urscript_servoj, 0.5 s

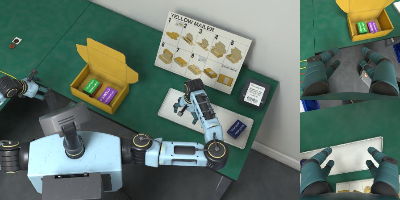R joints 73 107 -74 119 95 -87 -38, 325 -468 118, 0 1 -100, 64 77 1, 83, tips 18 -50 131, 19 49 131, -19 49 131, -19 -50 131. L joints 43 70 -32 132 82 -70 99, 452 171 192, 45 -46 -77, -71 -71 0, 50, tips 19 33 131, 19 -33 131, -19 -33 131, -19 33 131. Torso joints 617. Base. Camera -527 -164 1692, 51 -8 -86, -8 -100 4
servoj([1.2813, 1.8695, -1.2899, 2.0755, 1.6496, -1.5270, -0.6626]) # right
rq_move(66) # right
set_thumb([0.018, -0.050, 0.131]) # right
set_index([0.019, 0.049, 0.131]) # right
set_middle([-0.019, 0.049, 0.131]) # right
set_ring([-0.019, -0.050, 0.131]) # right
servoj([0.7448, 1.2211, -0.5504, 2.3118, 1.4229, -1.2185, 1.7329]) # left
rq_move(141) # left
set_thumb([0.019, 0.033, 0.131]) # left
set_index([0.019, -0.033, 0.131]) # left
set_middle([-0.019, -0.033, 0.131]) # left
set_ring([-0.019, 0.033, 0.131]) # left
set_torso([0.617])
set_base([0.000, 0.000, 0.0000])

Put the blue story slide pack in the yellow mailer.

servoj([1.2675, 1.8575, -1.3609, 1.4431, 1.6591, -1.4976, -1.1725]) # right
servoj([0.7463, 1.2194, -0.5516, 2.3114, 1.4208, -1.2207, 1.7341]) # left
rq_move(140) # left
set_index([0.019, -0.034, 0.131]) # left
set_base([0.000, 0.000, 0.0003])
